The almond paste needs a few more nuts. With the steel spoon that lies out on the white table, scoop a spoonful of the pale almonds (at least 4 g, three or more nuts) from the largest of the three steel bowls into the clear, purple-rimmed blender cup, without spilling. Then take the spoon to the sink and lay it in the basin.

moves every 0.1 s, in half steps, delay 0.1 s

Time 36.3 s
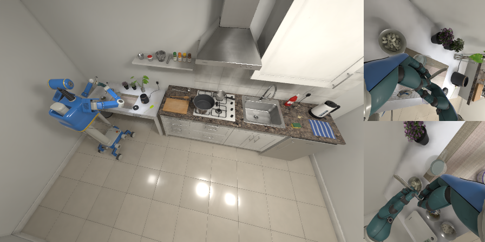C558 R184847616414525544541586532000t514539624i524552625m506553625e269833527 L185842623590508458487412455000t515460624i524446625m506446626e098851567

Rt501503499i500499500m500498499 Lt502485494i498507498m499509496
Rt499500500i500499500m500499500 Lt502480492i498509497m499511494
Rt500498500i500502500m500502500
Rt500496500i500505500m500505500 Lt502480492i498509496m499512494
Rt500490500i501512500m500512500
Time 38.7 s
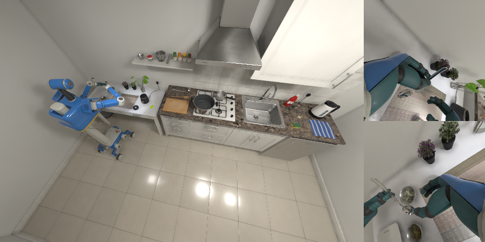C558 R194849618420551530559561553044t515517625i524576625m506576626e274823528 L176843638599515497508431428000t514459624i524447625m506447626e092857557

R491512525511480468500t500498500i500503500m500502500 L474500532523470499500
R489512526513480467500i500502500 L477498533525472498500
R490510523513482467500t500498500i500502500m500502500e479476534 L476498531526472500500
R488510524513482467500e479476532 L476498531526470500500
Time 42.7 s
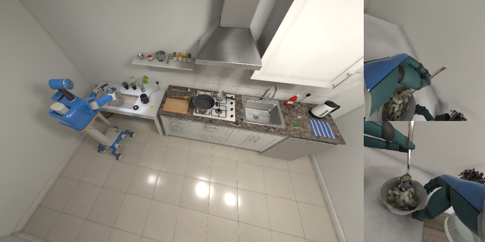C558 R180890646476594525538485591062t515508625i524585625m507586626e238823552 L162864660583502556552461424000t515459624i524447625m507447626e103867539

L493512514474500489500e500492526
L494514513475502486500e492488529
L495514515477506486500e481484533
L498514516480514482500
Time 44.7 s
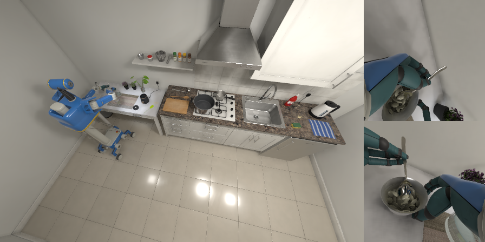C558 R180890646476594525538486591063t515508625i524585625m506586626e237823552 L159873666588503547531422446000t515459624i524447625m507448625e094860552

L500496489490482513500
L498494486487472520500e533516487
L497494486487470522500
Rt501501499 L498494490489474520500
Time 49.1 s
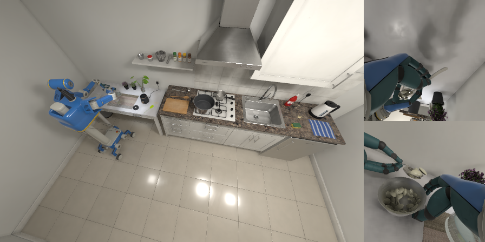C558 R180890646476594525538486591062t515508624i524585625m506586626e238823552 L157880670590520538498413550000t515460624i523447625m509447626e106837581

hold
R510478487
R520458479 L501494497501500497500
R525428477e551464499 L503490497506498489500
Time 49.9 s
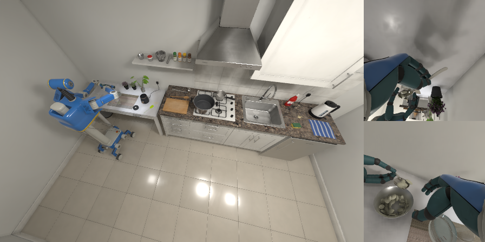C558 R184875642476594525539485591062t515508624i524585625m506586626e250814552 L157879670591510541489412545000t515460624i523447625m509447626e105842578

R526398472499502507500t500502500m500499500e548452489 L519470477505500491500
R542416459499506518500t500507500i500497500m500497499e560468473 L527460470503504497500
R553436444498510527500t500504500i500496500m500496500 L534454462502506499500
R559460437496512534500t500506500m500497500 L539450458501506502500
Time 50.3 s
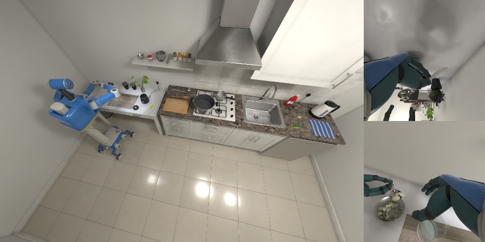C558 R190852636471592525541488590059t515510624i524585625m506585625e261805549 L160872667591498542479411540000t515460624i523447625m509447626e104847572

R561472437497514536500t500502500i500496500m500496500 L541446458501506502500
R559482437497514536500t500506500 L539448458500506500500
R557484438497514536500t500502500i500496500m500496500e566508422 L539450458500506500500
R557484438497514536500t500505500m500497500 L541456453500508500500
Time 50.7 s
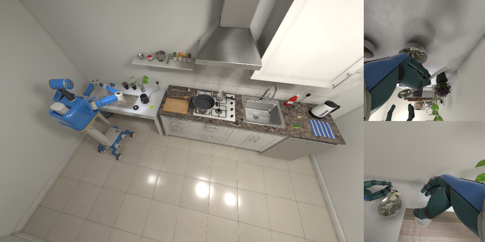C558 R201845623452584528551501586050t515515624i524580625m506580625e276807535 L168862659592499539482410540000t515460624i523447625m509447626e105851568

R557482438497512536500t500502500i500496500m500496500 L544462450502508499500
R557482438498512538500t500505500 L551474445502510499500
R557482438498514538500t500502500i500496500m500496500 L554482442500510500500
R555484439497514536500t500505499 L556490441500510500500t503480491
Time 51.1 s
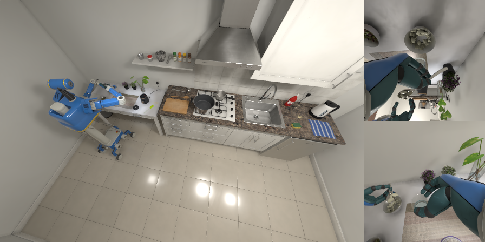C558 R212842611435569532557516581042t515519624i524576626m506576625e289808516 L177855648594499534484410540000t515460624i523447625m509447626e107854565

R555484439497514536500t500502500i500496500m500496500e538476401 L557496438500508500500
R555484439497512536500t500505499m500498499 L555498439502508499500
R554484437497512536500t500502501i500496500m500496500 L555498439502510499500e514514481
R554484437497512536500t500502500m500498500 L557498438500510500500e500506489
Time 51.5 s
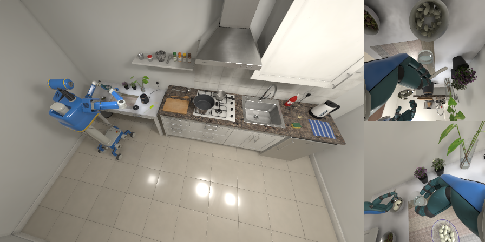C558 R223838599423552538558532575034t516523624i524572625m506572625e296804496 L189855636596499528487410541000t516459624i523447625m508447626e111858560

R549484439497514536500t500507499i499495499m500495499 L556500441501510502500e497504493
R542486449497512529500t500502500i500498500m500499500 L552504442501510502500e506506489
R530490462498508522500t500508498i500495499m500496499 L549508446500510500500e503506492
R516492481501504513500t499500500i500499500m500500501 L546514449500508500500e496504495
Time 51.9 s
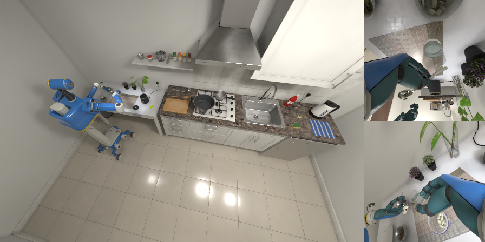C558 R233835587417533544555547569024t516529624i523567625m506568624e298793477 L201855624598500522491409541000t516459624i523447625m508447626e111860557

R503496492t500508498i500496499m500496499 L541520453500506500500e499506492
Rt500495502i500502501m500501501 L537522457500506500500
L534520462500506500500
L529516469500506500500
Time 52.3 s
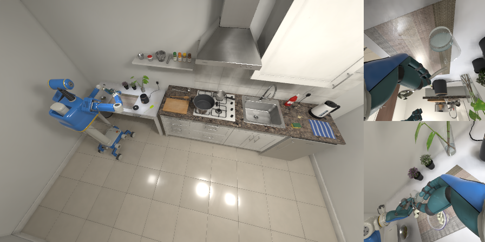C558 R236834585416528546554550568018t515532623i523565625m506566624e298790473 L209859615598500517493409541000t516459624i523447625m508447626e112861555

L521512477500504500500
Rt500499500 L509504485
hold
hold
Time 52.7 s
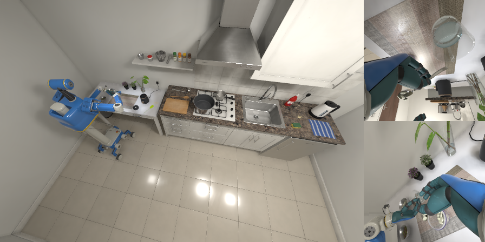C558 R236834585416528546554550568026t515526625i524567626m506568625e298790473 L215862609599500514494409541000t516459624i523447625m508447626e114862553

hold
hold
hold
R495500498 L494498502
hold
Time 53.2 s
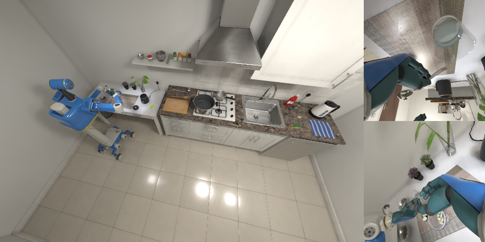C558 R236834585416528546554550568026t515526625i524567626m506568625e298790473 L215862609599500514494409541000t516459624i523447625m508447626e114862553

hold
R496496500
hold
hold
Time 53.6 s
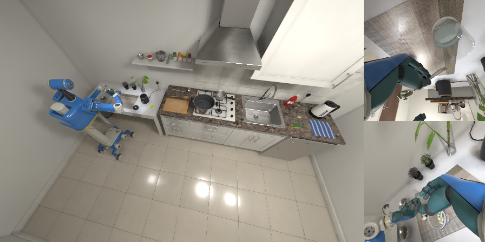C558 R235834585416528546554550568026t515526625i524567626m506568625e298791473 L215863609599500514494409541000t516459624i523447625m508447626e114862553

Le487494512
Le474488521
L497496499502500499500e469484525
L497494499512500502500e484492513
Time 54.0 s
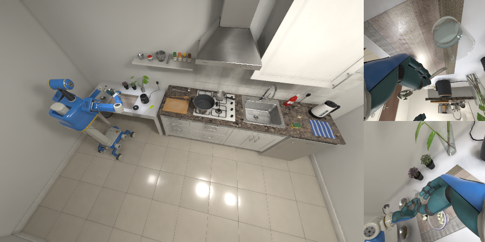C558 R235834585416528546554550568026t515526625i524567626m506568625e298791473 L215863609599500514494409541000t516459624i523447625m508447626e111861555

L497492499522500506500
L497490499532500509500
L496490501537500511500t502481492i499507497
L496490501537500511500
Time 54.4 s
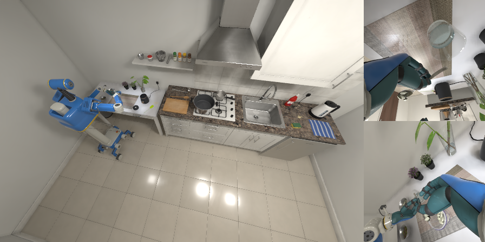C558 R235834585416528546554550568026t515526625i524567626m506568625e298791473 L215862609599502514499403525000t516459624i523447625m508447626e108860556

L498490501537500511500
L499486496538500513500
L499482492538498513500i498505498e485492510
L499478487538496513500e487492510
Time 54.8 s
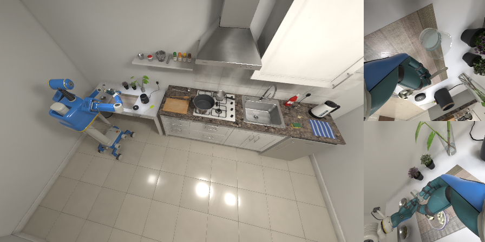C558 R235834585416528546554550568026t515526625i524567626m506568625e298791473 L215860609599507515507400499000t516460624i524447625m508447626e106859557

L498478486536496514500
L500476483536496516500
L499476481536494516500i499507497
L502476478536494514500
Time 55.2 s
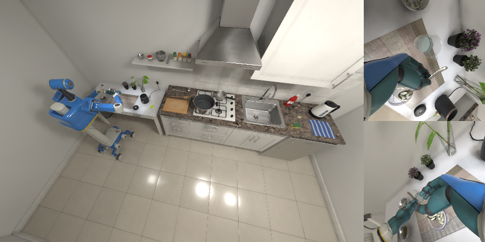C558 R235834585416528546554550568026t515526625i524567626m506568625e298791473 L215856607597513521518405473000t516460624i524447625m508447626e104858558

L502478473536492514500
L501478471536492514500i498505498
L501480471536492514500
L501480471536492514500e514502497
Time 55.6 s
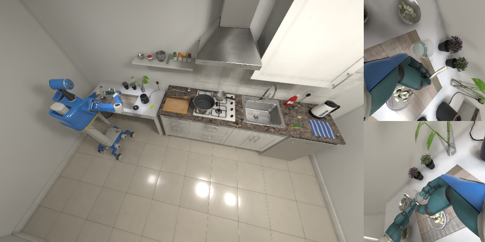C558 R235834585416528546554550568026t515526625i524567626m506568625e298791473 L215852602594515530529418451000t516460624i524447625m508447626e106859557

L503480469536490514500e516502498
L503482469535486512500i499507497e522504495
L504486468535484512500
L504488466535484512500
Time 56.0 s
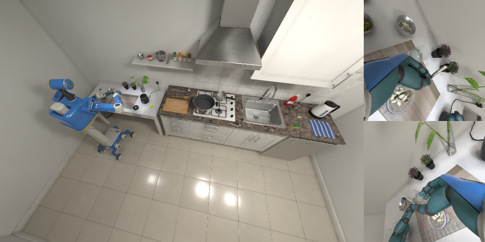C558 R235834585416528546554550568026t515526625i524567626m506568625e298791473 L216849596590515541540435435000t516460624i524447625m508448626e109860556

L504488466533482513500
L502490467533480513500
L504492468532480511500e536502494
L503494471529482508500e533500495
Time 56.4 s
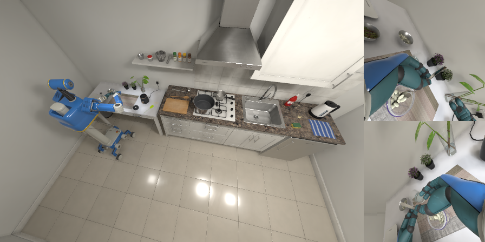C558 R235834585416528546554550568026t515526625i524567626m506568625e298791473 L217847590582512555554456428000t516460624i524447625m508448626e116862553

L501494476524484506500e528500495
L500494483515490505500
hold
L497486510490504497500
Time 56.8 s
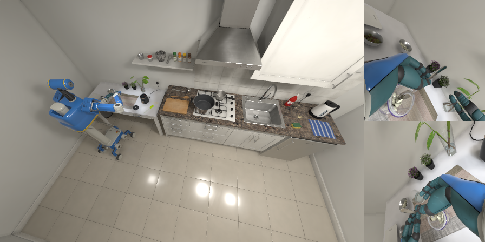C558 R235834585416528546554550568026t515526625i524567626m506568625e298791473 L218847586577506564562468428000t516460624i525447625m508448626e121862552

L494472524478508494500
L493462531471512492500
L493458531468514491500e500492515
L489456532467514492500e501490519
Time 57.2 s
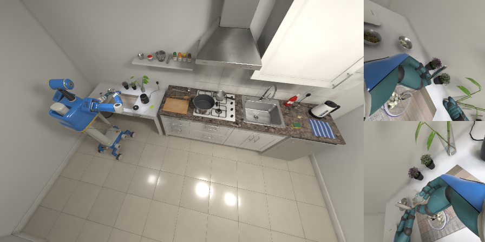C558 R235834585416528546554550568026t515526625i524567626m506568625e298791473 L217842591581513558557456431000t516460624i525447625m508448626e121861553

L481458533467512492500i498506498e504490516
L460466535466506496500e498492512
L439472535467500503500e496494510
L420478537466496507500e493494514
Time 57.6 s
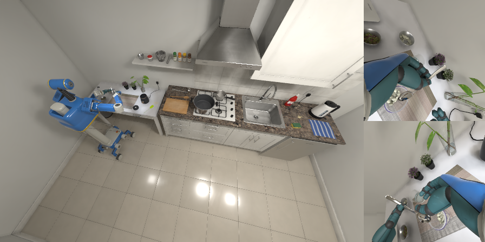C558 R235834585416528546554550568026t515526625i524567626m506568625e298791473 L212835598585523548551438440000t516460624i524446625m508448625e121860556

L413484535465494510500e493492516
L420488532470494510500
L439490525477496507500
L452490519483498507500e476476538
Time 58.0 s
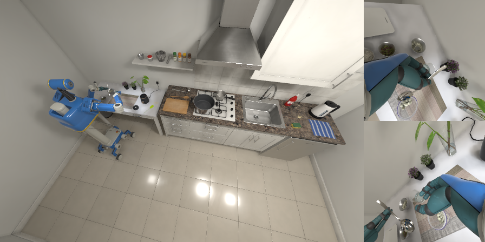C558 R235834585416528546554550568026t515526625i524567626m506568625e298791473 L196833605581538544556430457000t516460624i524446625m508448626e119858559

L452490519483498507500e424436589
L434488529475494508500e388402612
L414488537468492511500e388396591
L405486538466494512500e401406559
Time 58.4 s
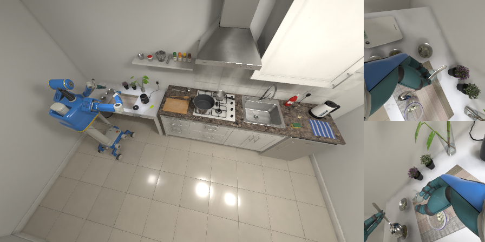C558 R236834585416528546554550568026t515526625i524567626m506568625e298791473 L185832610578549540561427470000t516460624i524446625m508448626e106847573

L407484537463494510500e414418537
L409484537463494510500e422424525
L411486536464494512500e423420518
R499498498 L414488537466496512500e423412512
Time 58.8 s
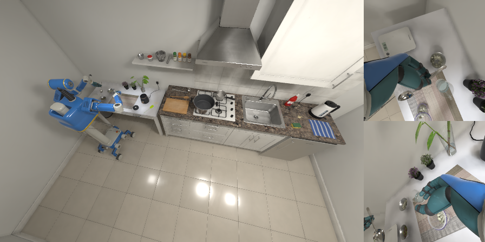C558 R235834585416528546554550568026t515526625i524567626m506568625e298791473 L166830618572563529568427491000t516460624i524446625m508448626e088830582

L417488535468496511500e429410505
L431488528473496509500e444422501
L451492518483496505500e465446499
L475494508490498502500e482472499
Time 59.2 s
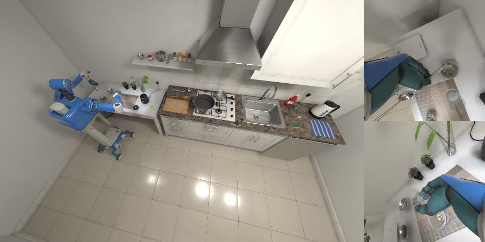C558 R235834585416528546554550568026t515526625i524567626m506568625e298790473 L151828624566573517573432508000t516460624i524446625m508448626e074813583

hold
hold
hold
L499498498
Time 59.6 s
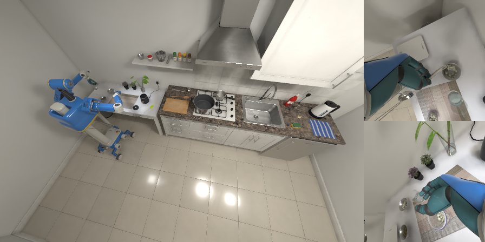C558 R235834585416528546554550568026t515526625i524567626m506568625e298791473 L149828625566574515573432510000t516460624i524446625m508448626e071809583

hold
L499498498
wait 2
L499498498 B499499499
B498495498
B495489496
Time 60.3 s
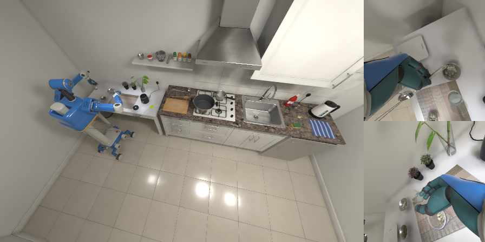C558 R235834584416528546554550568026t515526625i524567626m506568625e298791473 L149828625566574515573432510000t516460624i524446625m508448626e072809583

B492482493
B489476490
B486470488
L508494493 B483464486
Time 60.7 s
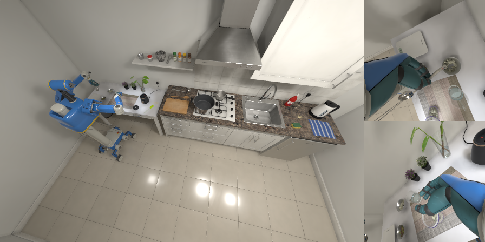C558 R243834577417528548555550566026t515526625i524567626m506568625e303790465 L158828620567573514573432509000t516460624i524446625m508448626e079809580

B481459484
B479455482
B476451480
B474446478
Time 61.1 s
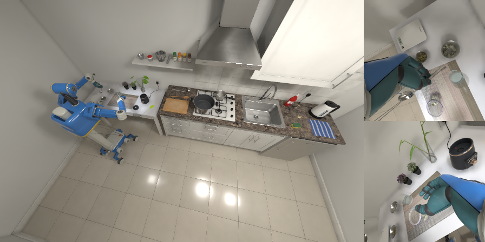C558 R262834560419528552558550564026t515526625i524567626m506568625e315790446 L179828606567574511574432505000t516460624i524446625m508448626e096809571

B472442477
B471438475
B469436474
B468434473
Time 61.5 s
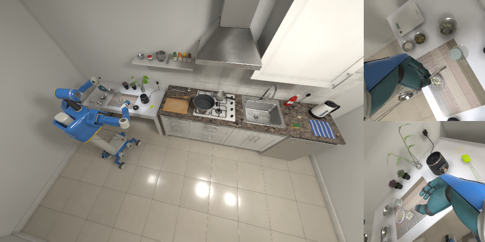C558 R286834534423528557563550560026t515526625i524567626m506568625e331790418 L206828585567574506574432500000t516460624i524446625m508448626e121809557

B467432473
B467430472
R500496494500500500500 B467431472
R499498498 B466431471
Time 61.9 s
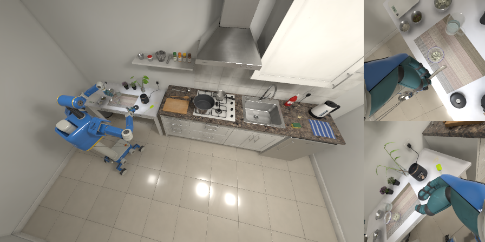C558 R309834505427528562566550555026t515526625i524567626m506568625e348790383 L233828562568574501574432495000t516460624i524446625m508448626e149809538

B466431472
B468432473
B468433473
B469435473
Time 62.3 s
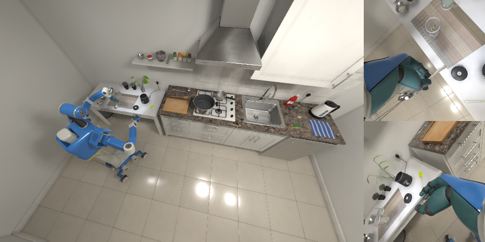C558 R333834471432528568571550550026t515526625i524567626m506568625e362791346 L262828534567574496573433489000t516460624i524446625m508448626e175809516

B470439475
B471440476
B474445478
B476449479
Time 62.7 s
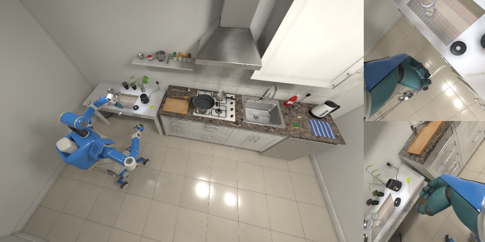C558 R353834438437528573574551544026t515526625i524567626m506568625e372791311 L286828506567574491572433484000t516460624i524446625m508448626e198809494

B478453481
B480458483
B483464486
B486469488
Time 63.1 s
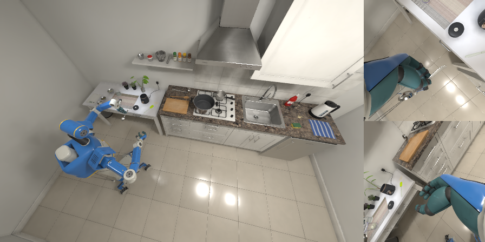C558 R366834412441528576576551540026t515526625i524567626m506568625e378791285 L303828483566574488571433480000t516460624i524446625m508448626e215809477

B489475490
B491481492
B494487494
B497494497
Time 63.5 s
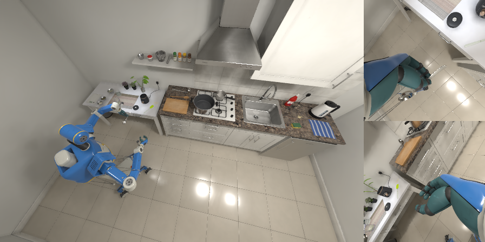C558 R373834396444528578578551538026t515526625i524567626m506568625e380791270 L312828470566574486570433477000t516460624i524446625m508448626e223809467

Lt501481493i498507497 B501497499
B504496499
B509492498
B514487497
